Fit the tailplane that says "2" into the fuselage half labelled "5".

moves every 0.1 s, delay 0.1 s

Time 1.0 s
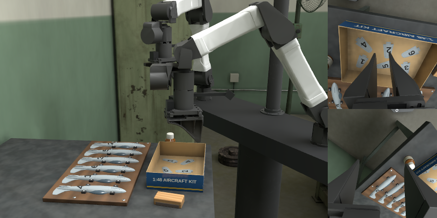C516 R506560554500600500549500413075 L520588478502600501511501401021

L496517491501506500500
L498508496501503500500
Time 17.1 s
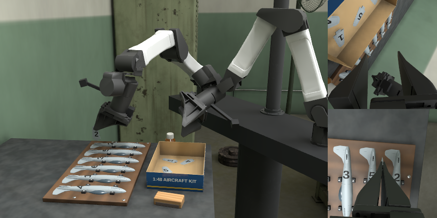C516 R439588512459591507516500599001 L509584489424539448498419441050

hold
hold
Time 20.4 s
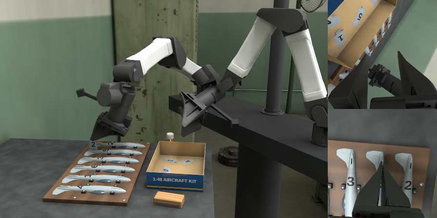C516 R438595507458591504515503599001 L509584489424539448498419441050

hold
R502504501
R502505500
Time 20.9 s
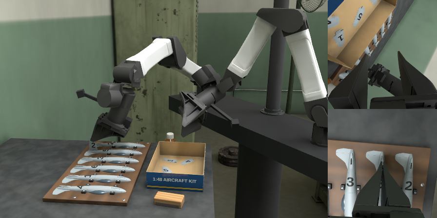C516 R438596507458591504515503599001 L509584489424539448498419441050

hold
hold
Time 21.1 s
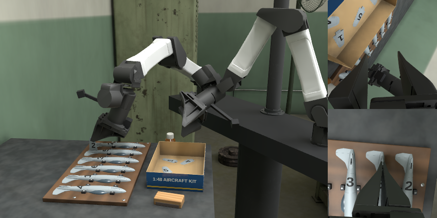C516 R438596507458591504515502599001 L509584489424539448498419441050

R502504499500499498525
R502503499
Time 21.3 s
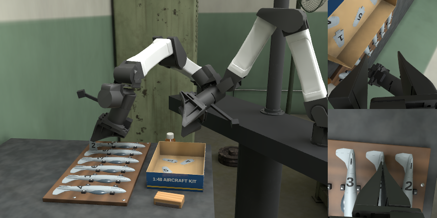C516 R438596507458590504515502599001 L509584489424539448498419441050

R502501499
hold
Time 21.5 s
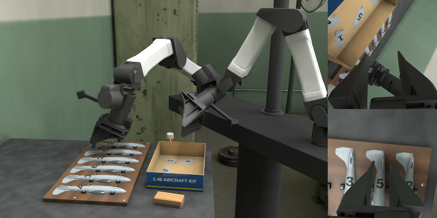C516 R438596507458591504514502599026 L509584489424539448498419441050

R501502500
hold
R501502500500500499500
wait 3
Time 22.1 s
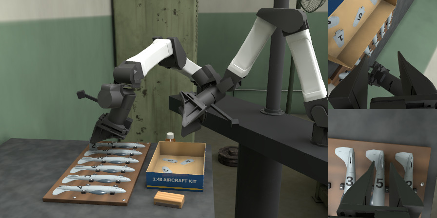C516 R438596507459591505514502599026 L509584489424539448498419441050

R504493499
R508484499
R510475499
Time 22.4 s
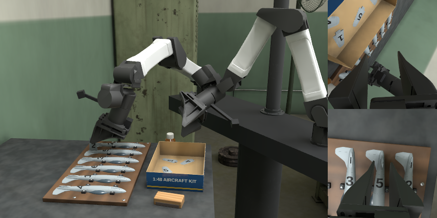C516 R438596507458591504514502599026 L509584489424539448498419441050

R512468498
R511464498
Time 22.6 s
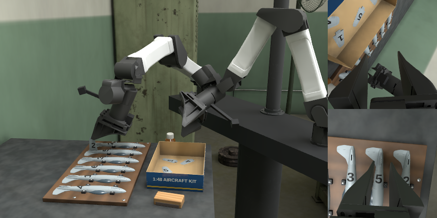C516 R440591507459591505514501599026 L509584489424539448498419441050

R510464499
R508470500
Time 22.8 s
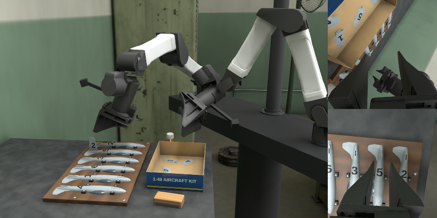C516 R442585506459591504514502599026 L509584489424539448498419441050

R506477500
R504487500
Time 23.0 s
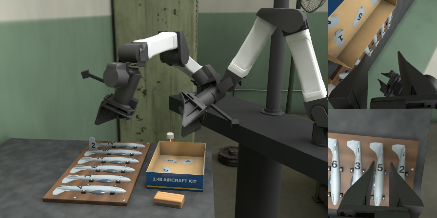C516 R444579506459591504514502599026 L509584489424539448498419441050

hold
R501500501
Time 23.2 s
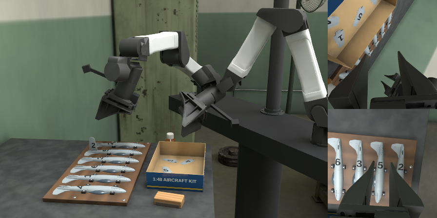C516 R445576506459591504514502599026 L509584489424539448498419441050

hold
hold
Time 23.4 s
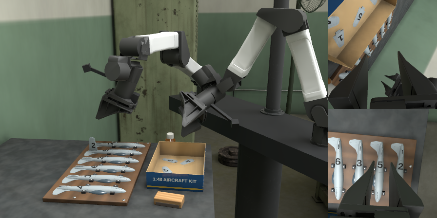C516 R445575506459591504514502599026 L509584489424539448498419441050

hold
hold
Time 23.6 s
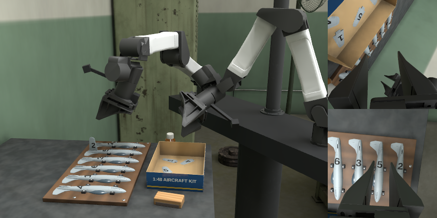C516 R445576506459591504514502599026 L509584489424539448498419441050

hold
hold
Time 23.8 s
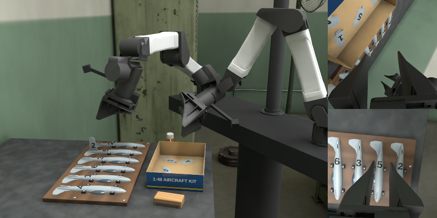C516 R445576506459591504514502599026 L509584489424539448498419441050

hold
hold
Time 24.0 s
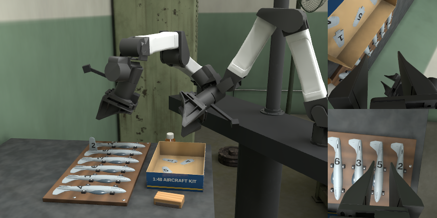C516 R445576506459591504514502599026 L509584489424539448498419441050

hold
hold
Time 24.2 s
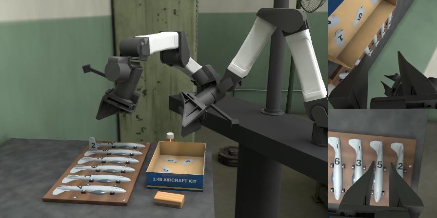C516 R445576506459591504514502599026 L509584489424539448498419441050

done
